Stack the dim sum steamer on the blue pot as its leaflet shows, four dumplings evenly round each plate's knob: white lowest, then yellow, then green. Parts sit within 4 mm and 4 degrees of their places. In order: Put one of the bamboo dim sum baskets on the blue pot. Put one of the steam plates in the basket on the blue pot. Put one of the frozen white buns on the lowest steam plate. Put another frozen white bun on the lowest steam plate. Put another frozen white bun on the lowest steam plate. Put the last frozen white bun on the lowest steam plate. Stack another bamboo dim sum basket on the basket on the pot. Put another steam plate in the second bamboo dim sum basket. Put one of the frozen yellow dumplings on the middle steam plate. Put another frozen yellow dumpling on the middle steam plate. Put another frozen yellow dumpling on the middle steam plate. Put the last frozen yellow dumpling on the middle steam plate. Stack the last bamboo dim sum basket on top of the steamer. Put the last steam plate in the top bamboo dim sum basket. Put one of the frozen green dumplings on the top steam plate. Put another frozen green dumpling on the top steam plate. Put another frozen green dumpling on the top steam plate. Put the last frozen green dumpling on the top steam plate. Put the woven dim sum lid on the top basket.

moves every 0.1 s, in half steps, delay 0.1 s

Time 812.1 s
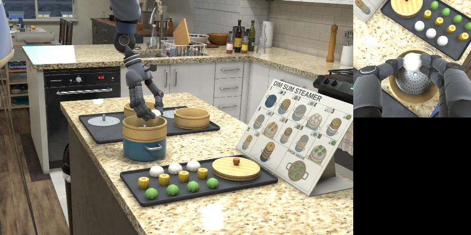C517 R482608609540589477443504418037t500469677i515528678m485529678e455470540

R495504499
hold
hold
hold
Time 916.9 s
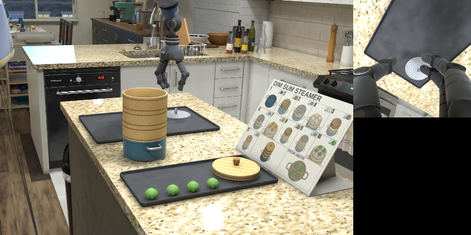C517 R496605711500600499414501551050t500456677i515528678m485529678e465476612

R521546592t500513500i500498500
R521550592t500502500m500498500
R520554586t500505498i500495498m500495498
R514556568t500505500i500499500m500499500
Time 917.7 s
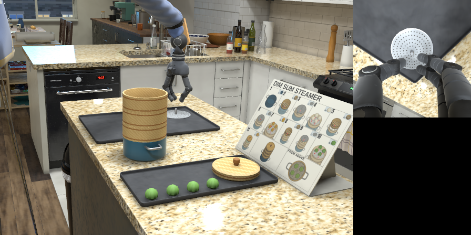C517 R503626739500600500414500551020t500477674i515520676m485520676e455496649

Rt500496502
hold
R497498499
hold
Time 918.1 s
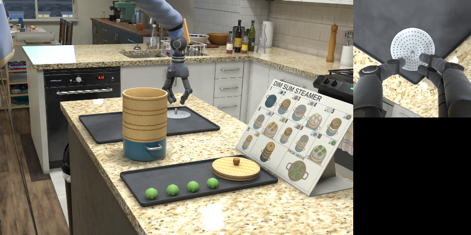C517 R503628739501600500414501551029t500473676i515525677m485525678e456498649

hold
R497498499
hold
R497498499
R497498499
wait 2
R497514499t500505500i500496500m500496500
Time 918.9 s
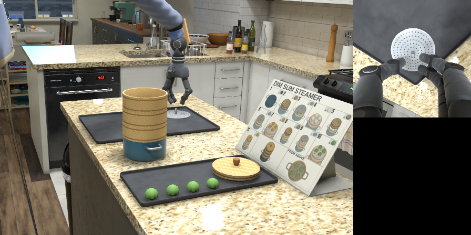C517 R503628739501600500414501551029t500473676i515525678m485525678e456498648

R500530500
R498540501e491534524
R498538501500500500500i500499500m500499500e490532522
R497530499t500503499i500498500m500498500e491528517
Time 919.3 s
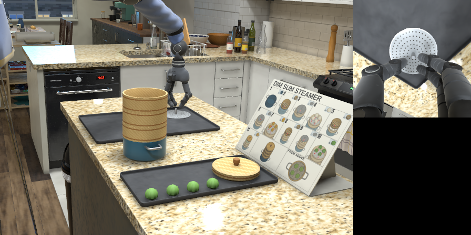C517 R503634739500600500414500551021t500478676i515522677m485521678e455502650

R497520499500500500500t500501500i500500501m500499500
Rt500503499i500498500m500498500
R497502499t500499500i500499500m500500501
hold
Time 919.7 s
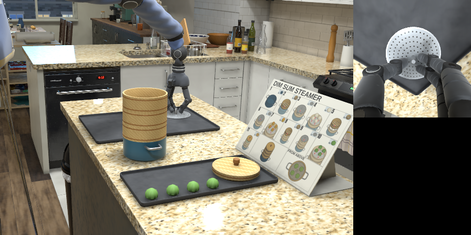C517 R503639739500600500414500551018t500480676i515521678m485520678e454505651

Rt500502501i500496500m500496500
Rm500494500
Rt500504500i500496500m500494499
Rt500505500i500495500m500494500
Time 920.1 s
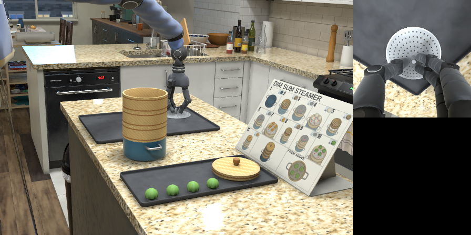C517 R503639738500600500414500551013t500482677i515517678m485516678e454505651

Rt500505500m500495500
Rt500505500i500495500m500495500
Rt500502500i500499500m500495500
Rt500502499i500498499m500499499
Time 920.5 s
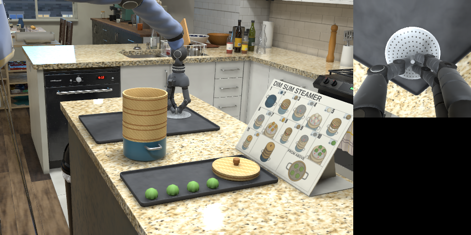C517 R503639738500600500414500551003t500486677i515514679m485510678e454505651

Rt500503498i500497498m500499499
hold
Rt500504499i500495499m500498500
hold
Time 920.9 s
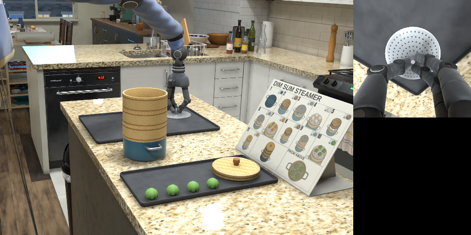C517 R503639738500600500414500551002t500487676i515514678m485508677e454505651

hold
R496474500
R495450496
R493424481
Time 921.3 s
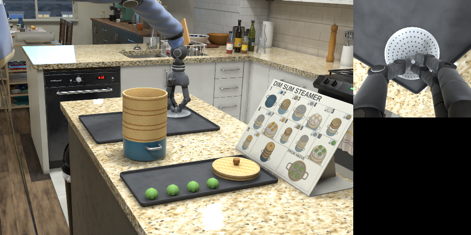C517 R503636738500600500414500551001t500487677i515514679m485507677e454504651

R488412460
R484408440
R481414428e524432419
R480422419499502503500
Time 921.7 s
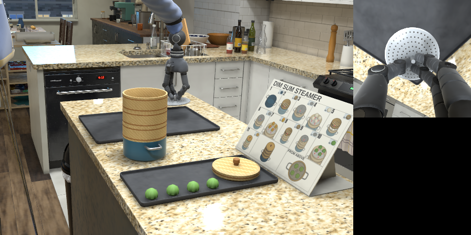C517 R501619729501600500414501551001t500487677i515514679m485507677e460491638

R478428415
R476432412
R476436407500500504500
R476440407
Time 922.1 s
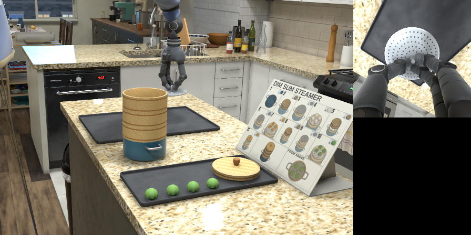C517 R498606713501600500414501552001t500487677i515514679m485507677e464477617

R477444405e502460408
R474446404498502504500e498460409
R474448404e494464406
R473452402e490470404
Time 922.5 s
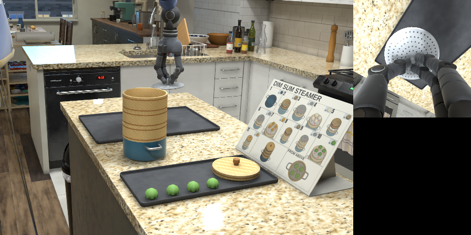C517 R493593690500600501415499552001t500487677i515514679m485507677e465468594

R475452401e486470404
R474456400498502504500e482474402
R474458400e478476404
R473460398e474478400
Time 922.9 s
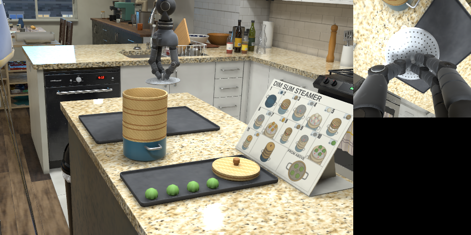C517 R488583669499600500415499553001t500487677i515514679m485507677e462460573

R473460398499500503500e469480400
R472464396e465484397
R474468397499502503500e462486399
R473472395e460492403
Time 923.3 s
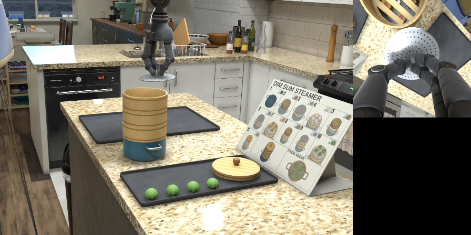C517 R483576647499600501415498553001t500487677i515514679m485507677e455455550

R473476395e455496403
R472486393498500504500e453502404
R473494398e454510409
R477512414i500494498e463518424
